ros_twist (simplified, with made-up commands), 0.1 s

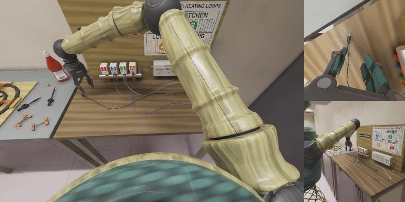R 753 258 90, 0 -1 -100, 59 -81 1, 50. Base. Head -12 49. Camera 126 -16 595, 64 -14 -76, -22 -98 0

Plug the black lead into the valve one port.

twist: {linear: {x: -0.003, y: 0.083, z: -0.093}, angular: {x: 0.02, y: 0.01, z: 0.19}}
gripper: {position: 0.050}
cmd_vel: {linear: {x: 0.000, y: 0.000}, angular: {z: 0.00}}
head: {pan: 0.00, tilt: 0.00}
